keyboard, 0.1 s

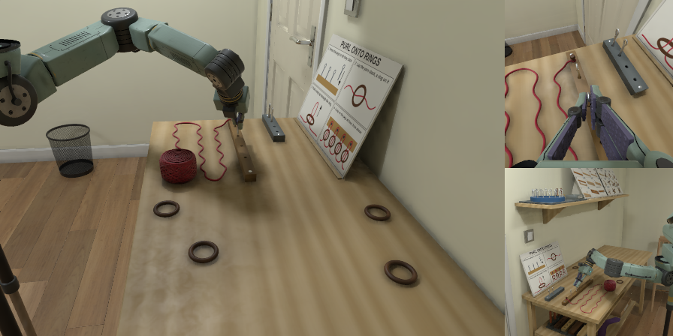R -28 389 980, 11 75 65, 99 0 -17, 5. Base. Camera 462, 2 49 87, 100 -4 0

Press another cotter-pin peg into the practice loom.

> x5
